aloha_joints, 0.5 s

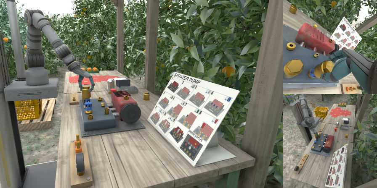R joints 74 19 14 111 39 23 -64, 336 -374 168, 0 0 -100, 87 -50 0, 36, tips 12 13 105, 21 62 105, 5 62 105. Torso joints 588. Base. Camera 266 -1363 412, 35 90 -27, 94 -35 3
[1.290, 0.328, 0.240, 1.936, 0.677, 0.405, -1.125, 0.44, 0.012, 0.013, 0.105, 0.021, 0.062, 0.105, 0.005, 0.062, 0.105, 0.588, 0.000, 0.000, 0.000]

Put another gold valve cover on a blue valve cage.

[1.306, 0.358, 0.261, 1.946, 0.706, 0.369, -1.166, 0.26, 0.014, 0.042, 0.097, 0.018, 0.047, 0.101, 0.005, 0.047, 0.100, 0.588, 0.000, 0.000, 0.000]
